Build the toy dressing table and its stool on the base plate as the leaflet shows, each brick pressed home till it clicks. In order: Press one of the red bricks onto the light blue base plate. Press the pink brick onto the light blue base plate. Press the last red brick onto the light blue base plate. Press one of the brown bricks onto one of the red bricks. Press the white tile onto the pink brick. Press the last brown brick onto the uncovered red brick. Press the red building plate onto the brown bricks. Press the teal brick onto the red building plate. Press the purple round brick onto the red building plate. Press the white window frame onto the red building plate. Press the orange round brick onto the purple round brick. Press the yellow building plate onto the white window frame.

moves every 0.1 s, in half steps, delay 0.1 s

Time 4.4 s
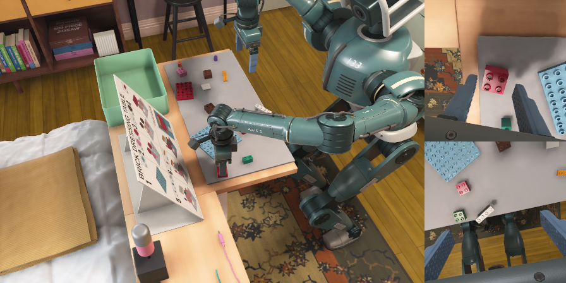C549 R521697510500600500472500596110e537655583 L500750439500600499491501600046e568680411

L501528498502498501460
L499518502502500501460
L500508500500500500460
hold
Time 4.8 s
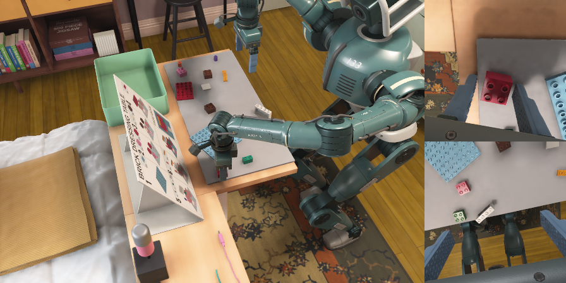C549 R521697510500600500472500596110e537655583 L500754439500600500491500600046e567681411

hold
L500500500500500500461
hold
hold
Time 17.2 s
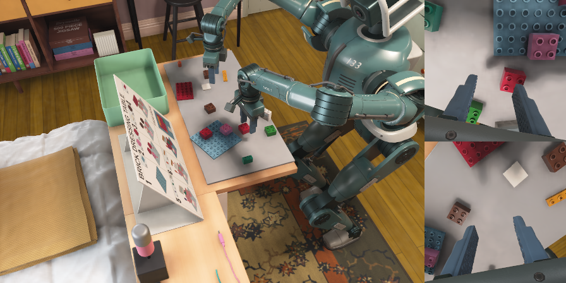C549 R494733535500600500519500598046e534676601 L522745482501600500453500588046e564668426

R484536583502464501500e526526553 L495510518
R483536580502466501500e526526548
R484538575500470500500e523526540
R487534561500476500500
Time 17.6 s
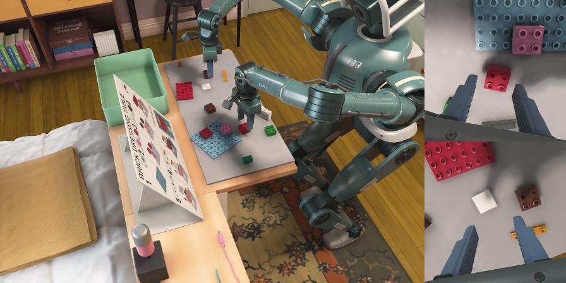C549 R491741553500600500493500600046e539681612 L521747485500600500453500588046e563669428

R490528547500484500500
R494520531500492500500
R498512517502496501500
R499506506
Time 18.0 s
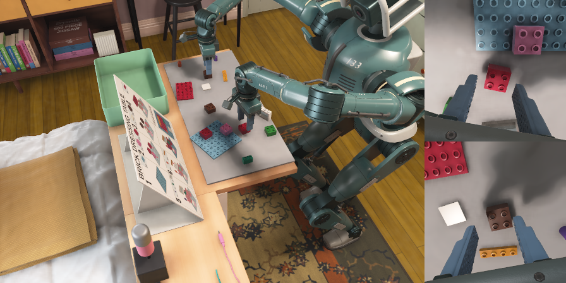C549 R489746562500600500483500599046e542684615 L521747485500600500453500588046e563669428

R499502502500500500500
hold
hold
L498514504
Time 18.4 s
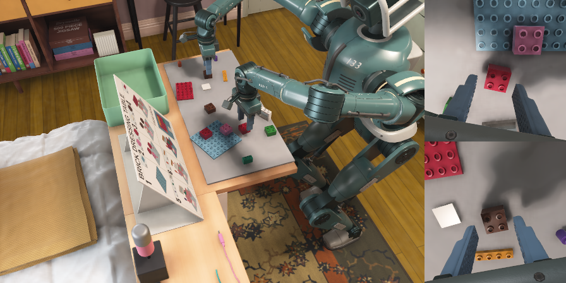C549 R489747563500600500482500598046e542684616 L521747485500600500453500589046e563669428

L495526504
L496530503
L499526502499500502460
L502518501500500500460
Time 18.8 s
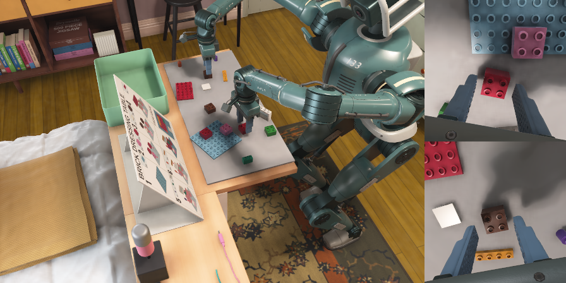C549 R489747563500600500482500598046e542684616 L520752486500600500453500588046e561672429

L500510500500500500460
L498502499500500500464
hold
hold
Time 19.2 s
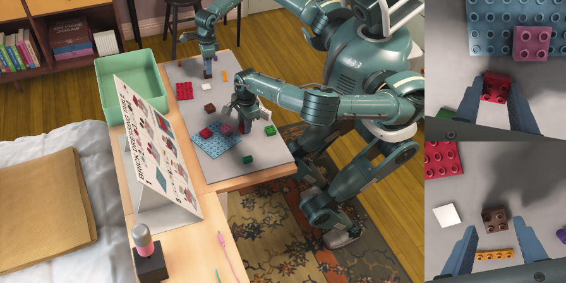C549 R489746563500600500482500598046e542684616 L520754486500600500454500589030e561673429

hold
hold
L498488499
L496474495500498500500e507482499
L486460488500496500500
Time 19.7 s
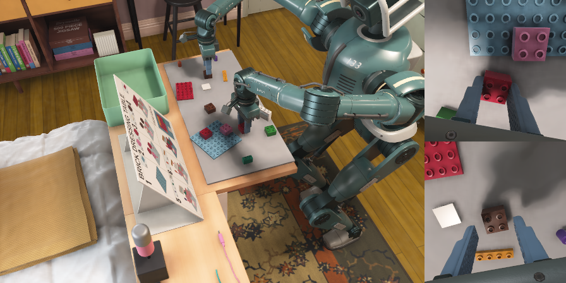C549 R489746563500600500482500598046e542684616 L520751486500600500453500588030e562671429

L473452478500494500500
L452456462500488500500
L437466449500482500500
L432486444500478500500
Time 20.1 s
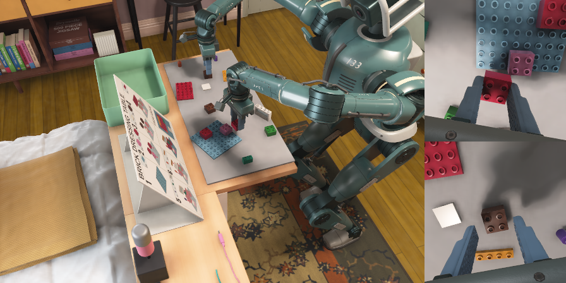C549 R489747563500600500482500598046e542684616 L510742478500600500446500584030e563670427

L434504445500478500500e490520506
L447524455498484499500e488524509
L462532470500490500500e487526507
L477532483
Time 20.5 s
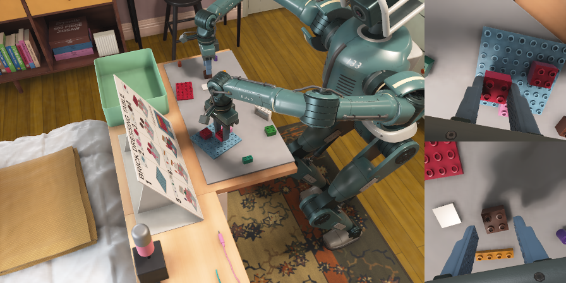C549 R489746563500600500482500598046e542684616 L499746468501600500435501576030e560676428

L490526492499498502500
L498520499
L500516500
L500512500
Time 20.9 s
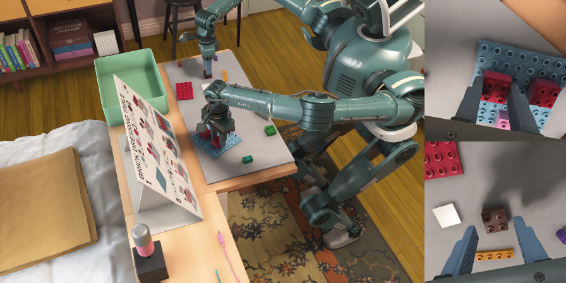C549 R489747563500600500482500598046e542684616 L498750467501600500435501576030e559678428

L500508500
L500504500
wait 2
L500500500
L499498502
L499500502
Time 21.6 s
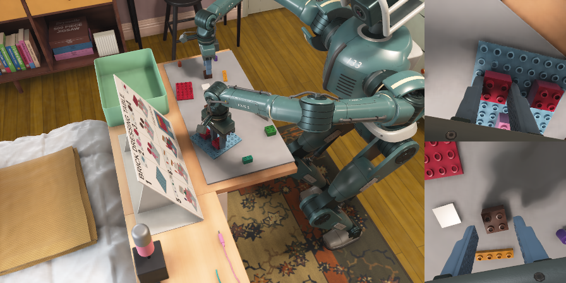C549 R489747563500600500482500598046e542684615 L498751467501600500435501576030e559679428

L499502502
L500504500
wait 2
L500508500
L500514500
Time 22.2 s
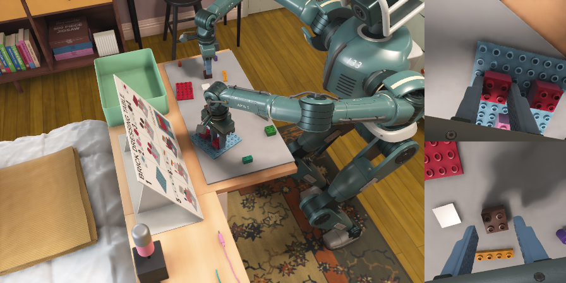C549 R489746563500600500482500598046e542684615 L498751467501600500435501576030e559679429

L500518500
L500522500
L500520500
hold
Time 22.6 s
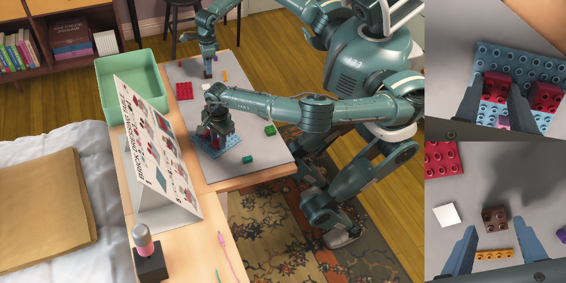C549 R489746563500600500482500598046e542684615 L498752467500600500435500576030e559680429

hold
R496514498 L500510500
R496528500 L500502500498500499510
R497532501 L500500500
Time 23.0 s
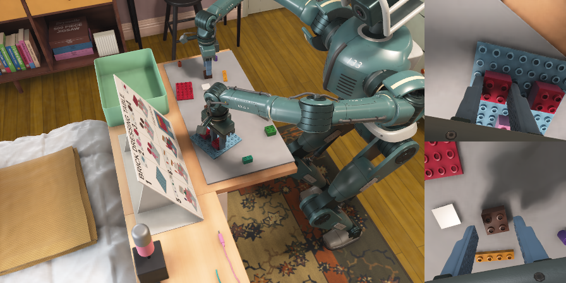C549 R488749563500600500482500598046e541685615 L498752467501600500435501576034e559680429

R499526502500500500460 L500498500500500500500
R500518500500500500460
R500510500500500500460
R500502500500500500467
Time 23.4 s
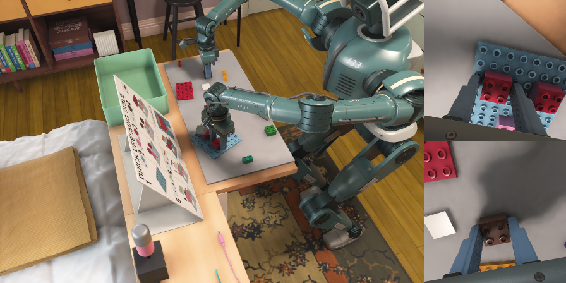C549 R488753563500600500482500598031e541686615 L498752467501600500435501576040e559680429

R500502500
hold
hold
R501492494 L500488500
R502482483500498500500 L501472498
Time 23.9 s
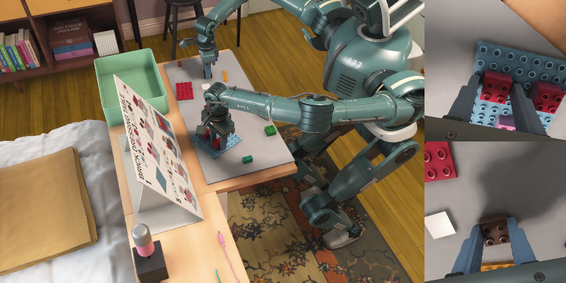C549 R488753562500600500482500598030e541686615 L498751467501600500435501576040e559679428

R503472461500496500500 L502454496e509472500
R505470441500494500500 L507440492e513464498
R507472421500488500500 L511422483500502500500e521458487
R510478407500486500500 L520414472500504500497e528456474
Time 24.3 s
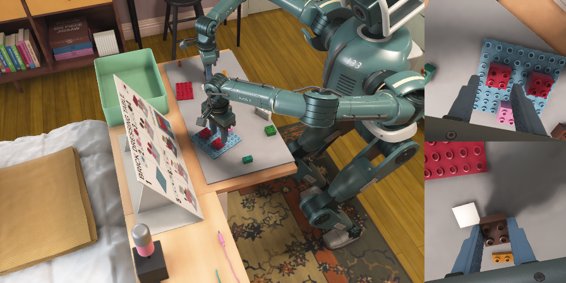C549 R489747550500600500477500597030e536683608 L499738465501600500435501576040e562672427

R509482400500484500500 L531422460500508500500e535458462
R509486400500484500500 L539434446500512500497e543462451
R509488397500482500500 L547450435500516500500
R510488398498482499500e471484420 L554468427501518498497
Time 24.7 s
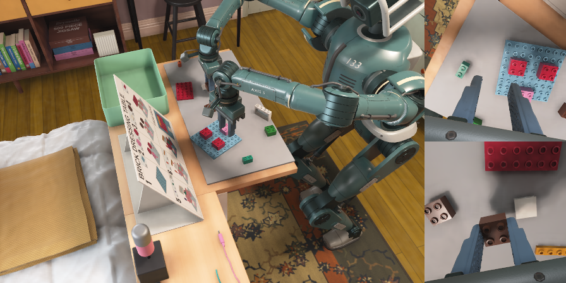C549 R491743529500600501465499594030e528679593 L507724454500600500442500581034e571664416

R510490398498482499500 L556486423501518498500
R509492397499482502500 L557498422500520500500
R509496397499482502500 L559510423500520500500
R510496398499482502500 L556518423500520500500e563512439
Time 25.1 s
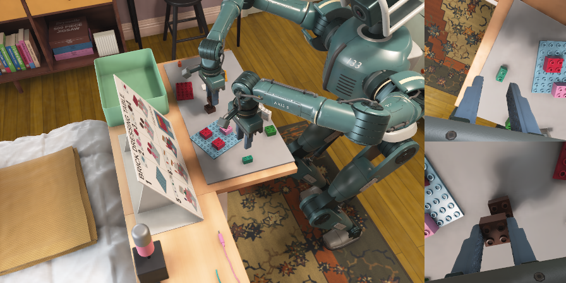C549 R493742506500600501453499588030e523678574 L520723438500600500454500589031e585665400

R509496400500482500500 L550524430498518499500
R509500400500482500500 L546526437498516499500
R507502404497482501500 L538526448500512500500
R507504408497484501500e510508412 L528522461500508500500
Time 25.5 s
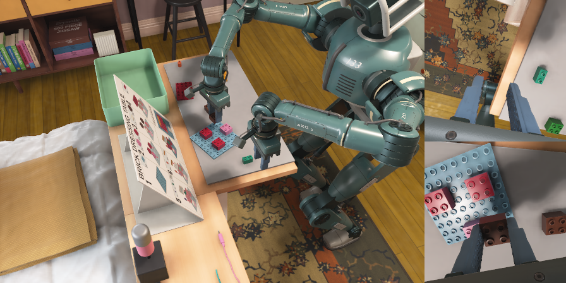C549 R496742484500600501441500581030e523680554 L530728424500600500465500594031e597669390

R506504423500488500500 L517516477
R505506437500490500500 L509512487
R504510456
R503512474499498502500 L501502498
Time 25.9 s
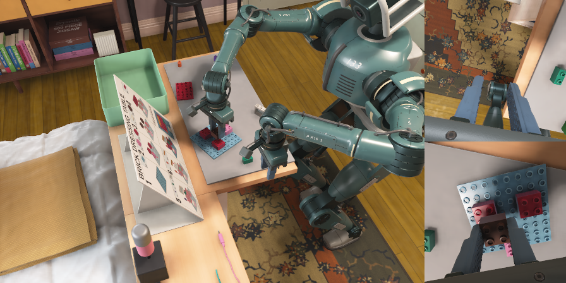C549 R497743470501600501436500576030e525682539 L532731420500600500467500594031e600671388

R501512487
R500514496
R500512500
R499510502
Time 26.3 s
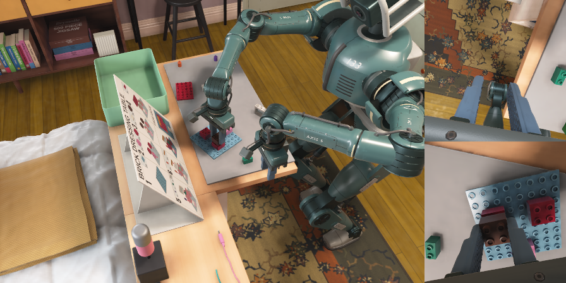C549 R497746469500600500435500576030e526684538 L533731420500600500467500594031e600671388

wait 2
R500508500
R500514500
R499520502
R499522502
